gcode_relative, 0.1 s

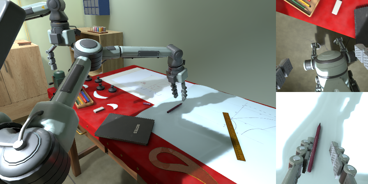R 703 -455 77, 32 -18 -93, -50 -86 0, 34. L 501 4 230, 0 0 -100, 0 -100 0, 116. Camera -100 -441 466, 88 22 -43, 24 -97 1

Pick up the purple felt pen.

T1 G91 G1 X2.9 Y-0.5 Z-9.8
T2 G91 G1 X0.0 Y-0.1 Z0.0
